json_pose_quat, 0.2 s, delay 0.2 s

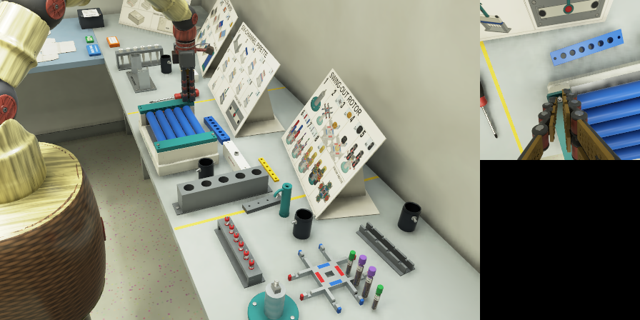R 572 544 124, 1 0 -100, -18 -98 0, 8. Base. Camera 205 -851 886, 31 75 -59, 93 -36 3
{"arm": {"position": [0.572, 0.544, 0.124], "rotation": [0.000, 0.996, -0.093, 0.004], "gripper": 0.008}, "base": [0.000, 0.000, 0.000]}

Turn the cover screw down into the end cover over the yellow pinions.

{"arm": {"position": [0.576, 0.549, 0.124], "rotation": [-0.004, 0.843, -0.538, 0.004], "gripper": 0.007}}
